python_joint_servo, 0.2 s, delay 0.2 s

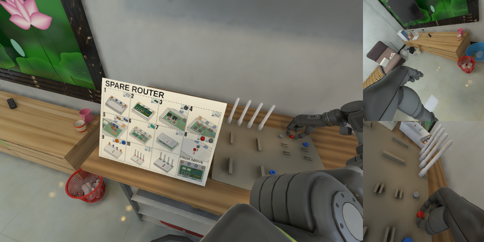R joints 123 117 -110 42 117 -82 -90, 100 -778 23, 0 0 -100, 97 23 0, 7, tips 15 31 125, 15 63 126, 6 43 74, -10 40 66, -21 39 60. L joints 85 103 -32 127 99 -95 37, 296 417 327, 0 0 -100, -98 -17 0, 96, tips 15 12 123, 21 -106 124, 4 -106 125, -13 -107 122, -28 -104 102. Torso joints 222. Base. Head -39 40. Camera 109 -55 531, 52 -48 -70, -63 -77 7
right.servo_j([2.138, 2.034, -1.919, 0.736, 2.037, -1.435, -1.564])
right.gripper.move(0.007)
right.move_thumb(0.015, 0.031, 0.125)
right.move_index(0.015, 0.063, 0.126)
right.move_middle(0.006, 0.043, 0.074)
right.move_ring(-0.010, 0.040, 0.066)
right.move_little(-0.021, 0.039, 0.060)
left.servo_j([1.477, 1.803, -0.567, 2.214, 1.722, -1.654, 0.643])
left.gripper.move(0.096)
left.move_thumb(0.015, 0.012, 0.123)
left.move_index(0.021, -0.106, 0.124)
left.move_middle(0.004, -0.106, 0.125)
left.move_ring(-0.013, -0.107, 0.122)
left.move_little(-0.028, -0.104, 0.102)
torso.move(0.222)
base.move(0.000, 0.000, 0.000)
head.move(-0.686, 0.700)

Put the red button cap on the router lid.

right.servo_j([2.139, 2.034, -1.922, 0.735, 2.036, -1.435, -1.565])
right.gripper.move(0.000)
right.move_thumb(0.016, 0.040, 0.122)
right.move_index(0.017, 0.052, 0.123)
right.move_middle(0.006, 0.043, 0.072)
right.move_ring(-0.010, 0.040, 0.064)
right.move_little(-0.021, 0.039, 0.058)
